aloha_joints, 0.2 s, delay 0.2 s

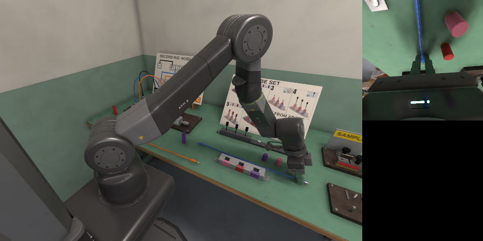R joints 44 63 79 -42 28 -96, 438 -531 20, -2 -41 -91, 100 -4 0, 10. Torso joints 489. Base. Camera -140 -344 562, 72 43 -54, 50 -87 -2
[0.770, 1.093, 1.378, -0.726, 0.482, -1.680, 0.09, 0.489, 0.000, 0.000, 0.000]

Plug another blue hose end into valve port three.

[0.778, 0.928, 1.291, -0.280, 0.728, -2.092, 0.00, 0.489, 0.000, 0.000, 0.000]
